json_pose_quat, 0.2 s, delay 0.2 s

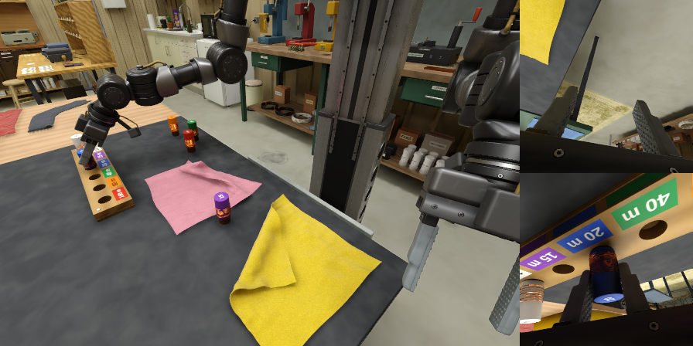R 521 -510 858, 53 -30 -80, 50 87 0, 29. L 432 299 946, 49 5 -87, -11 99 0, 66. Base. Camera 650 229 1189, -63 -53 -57, -63 78 -2
{"right": {"position": [0.521, -0.510, 0.858], "rotation": [0.309, 0.245, 0.915, -0.081], "gripper": 0.029}, "left": {"position": [0.432, 0.299, 0.946], "rotation": [0.256, -0.054, 0.965, 0.014], "gripper": 0.066}, "base": [0.000, 0.000, 0.000]}

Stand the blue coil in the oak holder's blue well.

{"right": {"position": [0.520, -0.510, 0.857], "rotation": [0.307, 0.244, 0.916, -0.084], "gripper": 0.042}, "left": {"position": [0.432, 0.298, 0.946], "rotation": [0.256, -0.054, 0.965, 0.015]}}
